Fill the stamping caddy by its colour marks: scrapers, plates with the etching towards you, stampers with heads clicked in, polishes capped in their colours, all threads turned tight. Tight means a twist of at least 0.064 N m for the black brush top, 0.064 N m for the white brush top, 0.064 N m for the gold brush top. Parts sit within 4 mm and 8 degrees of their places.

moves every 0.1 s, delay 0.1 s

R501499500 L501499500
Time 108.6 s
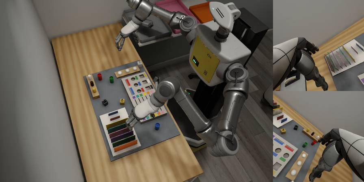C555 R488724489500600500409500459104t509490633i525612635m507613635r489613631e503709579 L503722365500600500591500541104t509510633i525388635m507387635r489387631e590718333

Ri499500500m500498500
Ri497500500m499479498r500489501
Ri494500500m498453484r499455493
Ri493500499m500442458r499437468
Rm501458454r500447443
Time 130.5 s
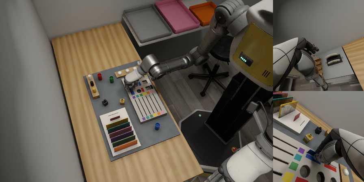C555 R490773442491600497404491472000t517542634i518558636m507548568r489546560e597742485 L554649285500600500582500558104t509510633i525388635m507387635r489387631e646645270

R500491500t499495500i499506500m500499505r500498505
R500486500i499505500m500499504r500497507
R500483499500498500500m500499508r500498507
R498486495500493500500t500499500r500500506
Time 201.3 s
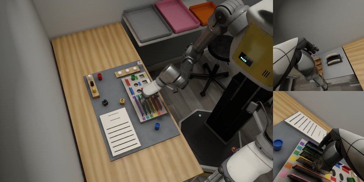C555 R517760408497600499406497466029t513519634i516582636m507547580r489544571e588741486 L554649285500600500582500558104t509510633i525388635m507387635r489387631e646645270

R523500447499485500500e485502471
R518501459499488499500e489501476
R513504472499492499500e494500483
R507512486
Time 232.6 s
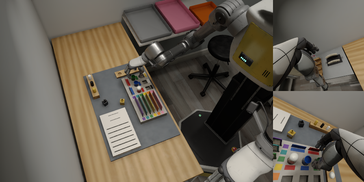C555 R495758460498600496400498503043t514521634i526581636m507581635r489543571e592732510 L554649285500600500582500558104t509510633i525388635m507387635r489387631e646645270

R476509556500509500500
R480515548501508500500e498493511
R485522536501507501500e500497505
R491527524501505501500e502502498
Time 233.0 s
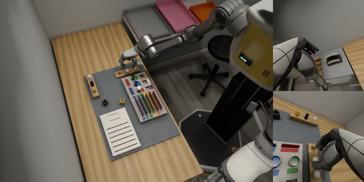C555 R486764483499600496401499516043t514521634i526581636m507581635r489543571e592728517 L554649285500600500582500558104t509510633i525388635m507387635r489387631e646645270

R496526512
R500522503
R501515500
R501509500
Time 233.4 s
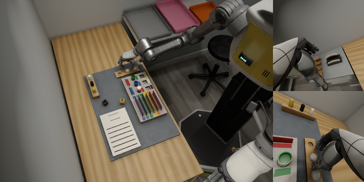C555 R484774488498600497402499519043t514521634i526581636m507581635r489543571e593729516 L554649285500600500582500558104t509510633i525388635m507387635r489387631e646645270

hold
hold
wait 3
R502499499
hold
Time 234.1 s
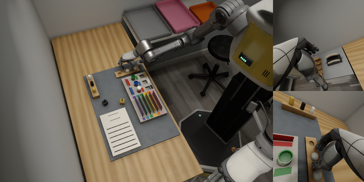C555 R484776488498600497402498519043t514521634i526581636m507581635r489543571e593729515 L554649285500600500582500558104t509510633i525388635m507387635r489387631e646645270

hold
hold
R501503501t501504500i500496500m500497501
R501507501499500500500t501506500i500494500m500496501
R501507500m500495500
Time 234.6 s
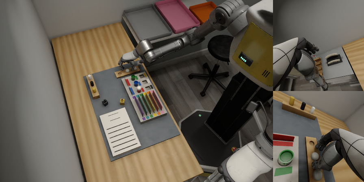C555 R484776487498600497402498519042t514522635i526580636m507580635r489543571e594730515 L554649285500600500582500558104t509510633i525388635m507387635r489387631e646645270

R501505500t501505500i500494500m500494500
Rt501505500i500494500m500494500
Rt501505500i500494500m500495500
Rt501505500i500494500m500494500
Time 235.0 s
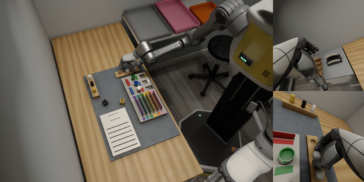C555 R484779487498600496402499519028t515528635i526572636m507573636r489543571e594730514 L554649285500600500582500558104t509510633i525388635m507387635r489387631e646645270

Rt501505500i500494500m500494500
Rt500502499i500498499m500499499
Rt501506498i499497498m500498498
R501501501t501511497i499496498m499497498r500501497
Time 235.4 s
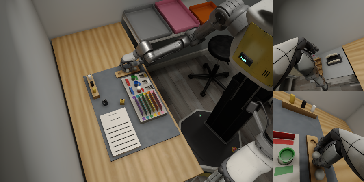C555 R484779487498600496402498519022t515530635i526567636m507569636r489543571e594730514 L554649285500600500582500558104t509510633i525388635m507387635r489387631e646645270

R501500501t501514496i499495498m499495498r500500497
R501498500t501513497r500500497
R500495500t501512497i499494498r500500497
R501488500t501511497r500500497
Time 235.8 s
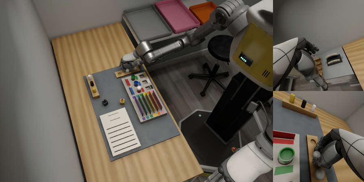C555 R484779487498600496402499519020t515532634i526568635m506569635r489543568e594730514 L554649285500600500582500558104t509510633i525388635m507387635r489387631e646645270

R502481498500499500500t501511497i499494499r500500497
R506472490500495500500t500511497r500501497
R510465480500491500500t500511497r500501497
R515467469500485500500t500511497r500501497
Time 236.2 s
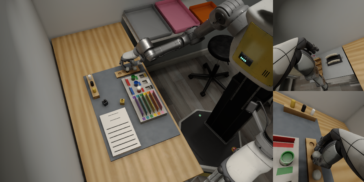C555 R485772486498600496401498516020t516532634i526568635m506569635r489544564e594728516 L554649285500600500582500558104t509510633i525388635m507387635r489387631e646645270

R520473459500481500500t500511497r500501498
R523483452500478500500t500511497
R524492451500477500500t500511497r500502499
R520497459500480499500t500511497
